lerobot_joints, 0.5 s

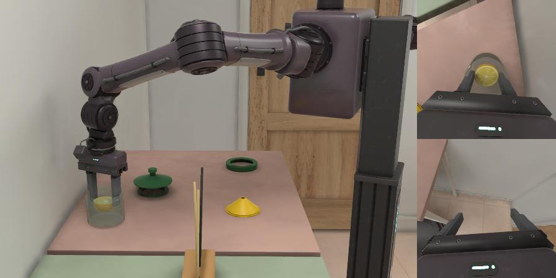R joints 92 134 -78 130 -58 15 -124, 345 -481 1102, 67 11 -73, 48 -81 32, 110. L joints 111 68 -131 84 -69 10 15, 467 476 910, 0 0 -100, 100 1 0, 55. Torso joints 754. Base. Camera -256 1426 1406, 41 -87 -28, -91 -42 0
{"right_j1.pos": 92.3, "right_j2.pos": 134.2, "right_j3.pos": -78.1, "right_j4.pos": 129.8, "right_j5.pos": -58.3, "right_j6.pos": 15.1, "right_j7.pos": -123.9, "right_grip.pos": 100, "left_j1.pos": 111.4, "left_j2.pos": 67.8, "left_j3.pos": -131.2, "left_j4.pos": 84.0, "left_j5.pos": -69.5, "left_j6.pos": 10.0, "left_j7.pos": 15.5, "left_grip.pos": 50, "t1.pos": 753.6, "forward.pos": 0.0, "left.pos": 0.0, "turn_left.pos": 0.0}

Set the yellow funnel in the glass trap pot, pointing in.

{"right_j1.pos": 92.3, "right_j2.pos": 134.2, "right_j3.pos": -78.1, "right_j4.pos": 129.8, "right_j5.pos": -58.3, "right_j6.pos": 15.1, "right_j7.pos": -123.9, "right_grip.pos": 100, "left_j1.pos": 111.4, "left_j2.pos": 67.7, "left_j3.pos": -131.2, "left_j4.pos": 83.9, "left_j5.pos": -69.6, "left_j6.pos": 10.1, "left_j7.pos": 15.5, "left_grip.pos": 50, "t1.pos": 753.6, "forward.pos": 0.1, "left.pos": -0.1, "turn_left.pos": 0.0}
